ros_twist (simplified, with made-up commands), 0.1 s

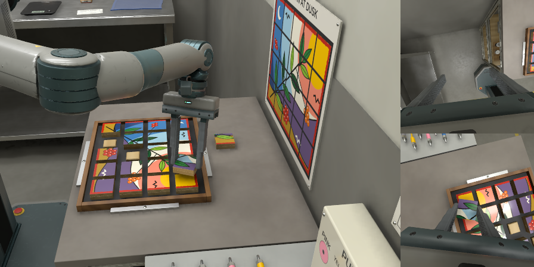R 614 -350 65, -11 -30 -95, -92 39 -2, 53. L 527 342 311, 0 0 -100, 0 -100 0, 128. Base. Camera 569 -1169 673, 8 84 -54, 100 -10 0

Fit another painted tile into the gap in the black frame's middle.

right_twist: {linear: {x: -0.207, y: 0.162, z: 0.002}, angular: {x: -0.01, y: 0.00, z: -1.76}}
right_gripper: {position: 0.047}
left_twist: {linear: {x: 0.000, y: 0.000, z: 0.000}, angular: {x: 0.00, y: 0.00, z: 0.00}}
left_gripper: {position: 0.128}
cmd_vel: {linear: {x: 0.000, y: 0.000}, angular: {z: 0.00}}
